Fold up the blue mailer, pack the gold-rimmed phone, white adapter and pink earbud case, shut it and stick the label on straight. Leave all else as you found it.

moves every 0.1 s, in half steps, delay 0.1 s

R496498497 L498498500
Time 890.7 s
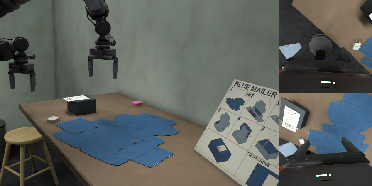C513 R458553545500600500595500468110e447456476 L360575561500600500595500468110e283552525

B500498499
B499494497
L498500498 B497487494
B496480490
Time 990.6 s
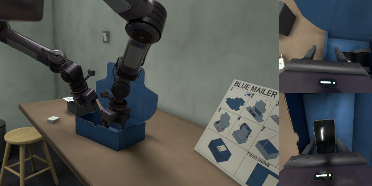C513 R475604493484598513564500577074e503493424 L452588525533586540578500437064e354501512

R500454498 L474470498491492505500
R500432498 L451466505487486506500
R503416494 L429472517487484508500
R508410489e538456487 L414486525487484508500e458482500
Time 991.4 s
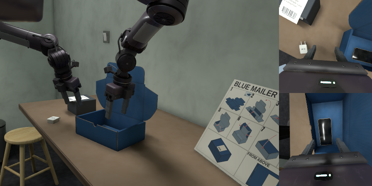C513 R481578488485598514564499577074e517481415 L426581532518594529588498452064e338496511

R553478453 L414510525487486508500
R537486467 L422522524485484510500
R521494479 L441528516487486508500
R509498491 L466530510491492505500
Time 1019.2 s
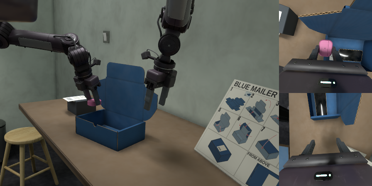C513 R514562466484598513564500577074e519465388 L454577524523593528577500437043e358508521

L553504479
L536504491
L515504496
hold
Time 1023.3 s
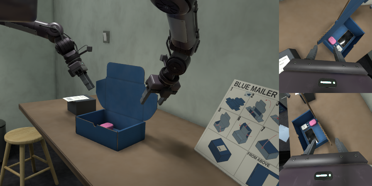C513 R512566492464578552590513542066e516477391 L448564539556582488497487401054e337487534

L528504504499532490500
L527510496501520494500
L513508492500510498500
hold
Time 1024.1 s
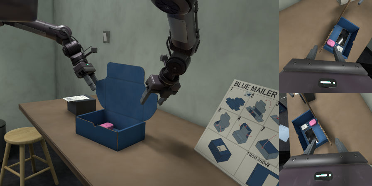C513 R512566491464578552590513542066e516476390 L454565540558578475475487404054e345487536

L500500500
L500500500
hold
hold
R498498498500500500460 L498498498500500498460
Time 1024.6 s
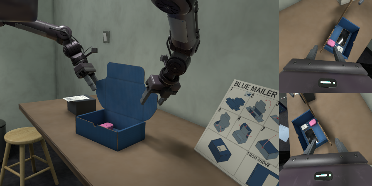C513 R512566492464578552590513542066e516476390 L454566540558578475475487404054e346487536

R498498498500500500460 L498498498500500498460
R498498500500500500460 L498498500500500500460
L498498500
L498498498500500500460
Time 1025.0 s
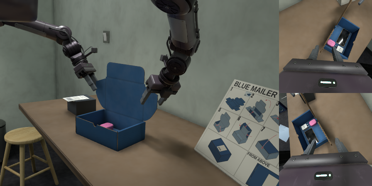C513 R512566492464578552590513542063e516476390 L454566540558578475475487404037e345487536

R498498498500500500460 L498498498500500500470
R498498498500500500460
R498498498500500500473
hold
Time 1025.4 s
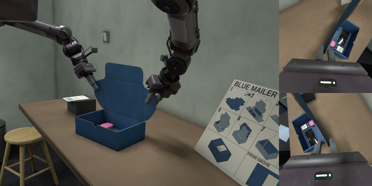C513 R512565492464578552590513542019e516476391 L454565540558578475475487404008e346487536

L496502501500500500500
hold
hold
R499498496500504500500 L494502499500496500500
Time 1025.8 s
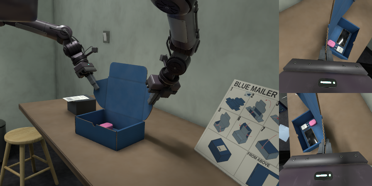C513 R511565492464577552590513543002e516476391 L454565540558578475474488404002e346487536

R497498495498512500500 L493502495500488500500
R493498493498520498500 L491502491500478502500
R485498490499532496500 L490502485504468501500
R479498489499542494500 L489502478506458501500
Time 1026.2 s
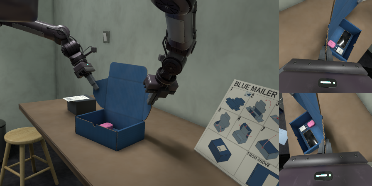C513 R510565491471578556594511533002e515477387 L454565538559578482485489402002e343487535

R475498489501548492500 L489502474508452499500
R475500491503548490500 L492504473510450497500
R475500493505548491500e490512485 L496504473511450495500
R475502495507548493500e491516493 L497506475509452493500
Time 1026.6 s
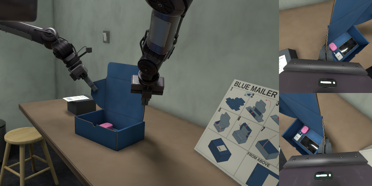C513 R505565489499577563600503497002e513478378 L453565533562578511521496402002e335491530

R478502497507538495500e492520501 L499506480509460493500
R482502498506528497500 L498506484507470495500
R486502498506524497500 L500506486505474495500
R484502500506526497500 L500506486505474495500e519520491
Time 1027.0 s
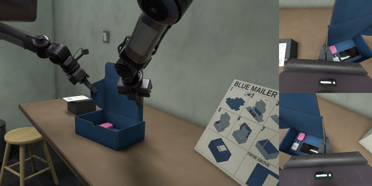C513 R501566488521573565595499470002e511481376 L453566529559574532547501412002e335497526

R480502499509534495500 L500508482507468491500e536526491
R476504501513540494500 L503510478510460489500e562532492
R476506501515540494500 L503510476510458487500e584532493
R478508501517538494500 L503512478508460487500e597532487
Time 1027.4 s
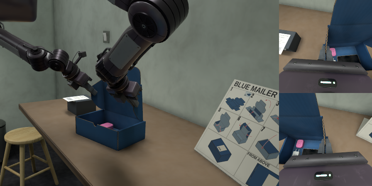C513 R497567488542567561583498444002e507490380 L453567525553567552570501428002e343502524

R478512497521530493500 L499516478512468484500
R479514493526522487500 L495520479517478478500
R480518487529510480500 L491526481524490475500e540546441
R482522483532500474500e444552513 L486530482532498472500e488562410
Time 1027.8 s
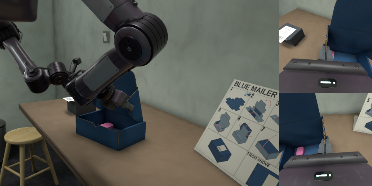C513 R493571487560552561569504428002e499503392 L453570521549552570583496445002e364509519

R484526482532494470500e430554493 L480532483536504473500e462562396
R484526482530494470500e423554489 L480534485536506475500e468550397
R488524486528496472500e422548497 L484532488533504478500e489538404
R493522491525496477500e423540500 L489528492529502482500e506528412
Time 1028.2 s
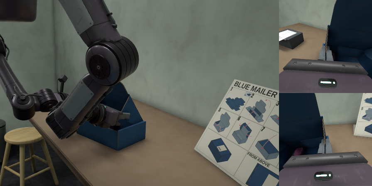C513 R490577483566521572573504431002e485515393 L450576517559520578580494441002e359521499

R497514495514496486500e450522497 L493518495517502490500e508514443
R496504497
R498498500502500500500
hold
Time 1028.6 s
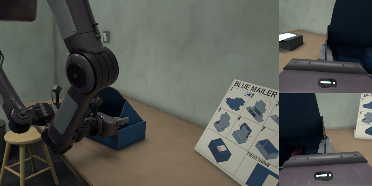C513 R490580482567509574574503433002e474520392 L449579517561508579579495439002e360525487

hold
R496496499502500500540
R496496499502500500540
R498498498502500500540
R498498498500500500540
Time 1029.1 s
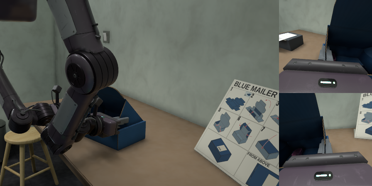C513 R490580483567509574574504433002e474521393 L449579517561508579579495439002e360525487

R498498500500500500540
R496498499502498500540
R498498500502498500536
R498500500500500500500
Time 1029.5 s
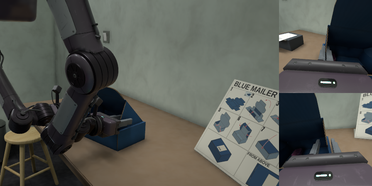C513 R490579482566509574574504433042e474521392 L449579517561508579579496439002e360525487

hold
hold
R498498498
R489496488
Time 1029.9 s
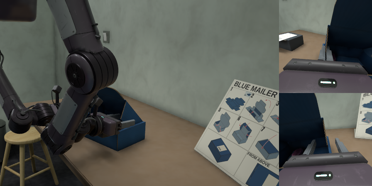C513 R490579483566509574574504433066e474521392 L449579517561508579579496439002e360525487

R479494477e487502474
R465486463495494495500e492496453
R456476456487486490500e508486439
R459460460478474483500e535466422
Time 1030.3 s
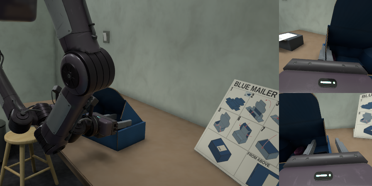C513 R485578478565509575575502434066e472520387 L449579517561508579579496439002e360525486

R466444469469464478500e556444413
R469436478465458473500e569428421
R470436484464458471500
R473438494463458473500
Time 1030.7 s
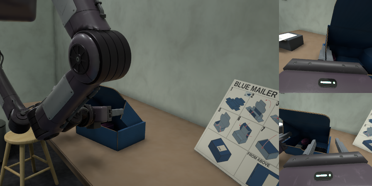C513 R478567471547518586587477457066e483509369 L449579517561508579579496439002e360525487

R475440507463456473500
R479442521465456473500
R481444534465458475500
R482444540463458475500
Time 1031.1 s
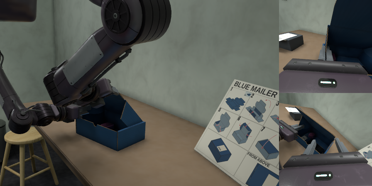C513 R473554472524536590587452496066e499490363 L449579517561508579579496439002e360525487

R481444538463458473500
R484450532467462475500
R486456528470466480500
R486462530472470482500
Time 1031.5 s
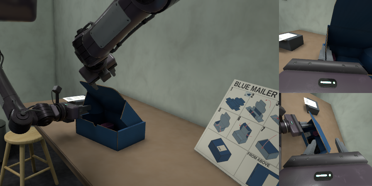C513 R469542480506557582571440536066e507477363 L449579517561508579579496439002e360525486

R480472544474474486500
R478482556475476491500
R475494567478484497500e524536622
R469510577483494504500
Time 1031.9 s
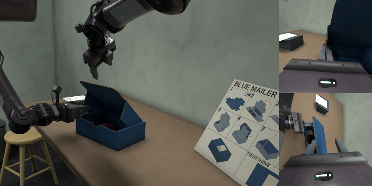C513 R466536489497571570555442560066e512478377 L449579516561508579580496439002e360525486

R473530563489500507500
R485544534493500505500
R488546502
R479540479
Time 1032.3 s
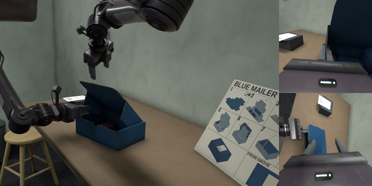C513 R462541503494577563555450567066e512486396 L449579516561508579579496439002e360525486

R477540473
R481548477
R490556486498500502500
R498560498494500503500
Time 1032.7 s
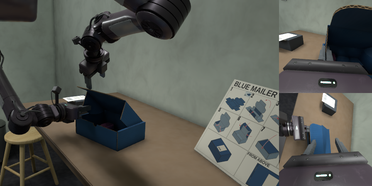C513 R458550499493577564555450566066e510489393 L449580516561507579579496439002e360525486

R507558509491500505500
R516550518493500505500
R521540525e497506524
R524530530500500498500
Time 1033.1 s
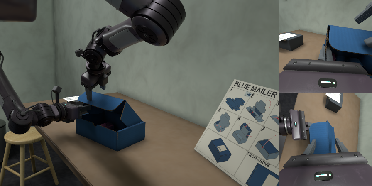C513 R459562501490579560557455569067e508493395 L449579516561508579579496439002e360525486

R526516530507500493500
R526506530512500489500
R524498530516502488500
R522494529518502486500
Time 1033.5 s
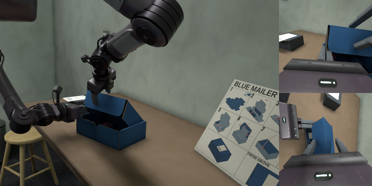C513 R464566506492578562555452568067e508493398 L449579517560508580580497440002e360525486

R515490522514500488500
R510488514509500493500
R503492506502502498500
R498498500495502503500
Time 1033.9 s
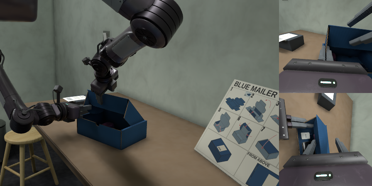C513 R467565510497573568552443564067e507494398 L449579517560509580580497440002e360525486

R491504493486500514500
R485510488472500524500
R484510486464500529500
R484508484461500533500
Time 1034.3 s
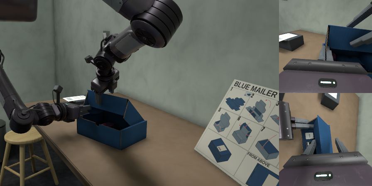C513 R466567508489580559557457570067e507494401 L449579517560509580580497440002e360525486

R488508486459500535500e498492562
R489512488452500538500e491490580
R493506493464500529500
hold
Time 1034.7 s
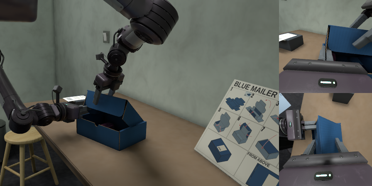C513 R464570506467589531563497577066e506493414 L449579516561509579579497439002e360525487

hold
R499498496500500500500
R498498498
hold
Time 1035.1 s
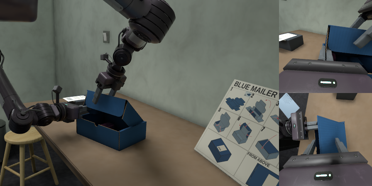C513 R463570505461589525563506577066e506492417 L449579516561508579579497439002e360525487

L498500500498498498520
hold
hold
hold
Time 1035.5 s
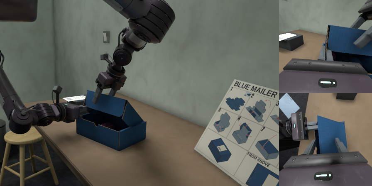C513 R463570505461589525563506577066e506492417 L449579516560508579580496440002e360525486

hold
hold
hold
hold
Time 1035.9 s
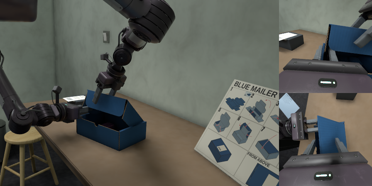C513 R463570505461589525563506577067e506492417 L449580516560509579580496440022e360525486

hold
L491496491
L481496477e478502483
L467494459e458504464
R498500498500500500497 L451492443e446502450
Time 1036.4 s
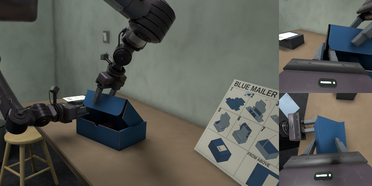C513 R463570505461589525563506577067e506492417 L446579513560509579580495440022e358525484

R498500498500500500509 L430492462e428494462
L413492500e411484486
R496506497503498496500 L415488531509504507500e411478504
R496512497507496491500 L427482547520508515500e417472513
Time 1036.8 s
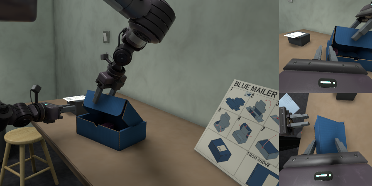C513 R463570505461589526563505577066e506492417 L430577508560509579580497440022e342524477

R495520495516496486500 L445480549530512520500e435472517
R493526489523498481500 L459480547535514525500e449474521
R492530487525500479500 L467480548538516529500e456474526
R492530487525500481500 L469484552538516529500
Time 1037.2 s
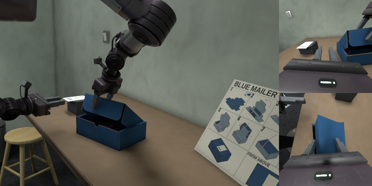C513 R462574504471588537561487578066e506494411 L419573519567502574572525435022e326518480

R492526487521500483500 L464490558539514527500
R493524489516500486500 L463494564537514527500
R495520493511500491500 L463496568536516529500
R497516495 L462498570538516529500
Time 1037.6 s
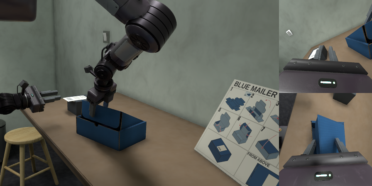C513 R461579502482585550558468575067e505497402 L411571533575497566555558440022e320512490

R499510496 L463500568539514527500
R500506498 L463502568537514527500
L467504566536516529500
L470504560536514529500
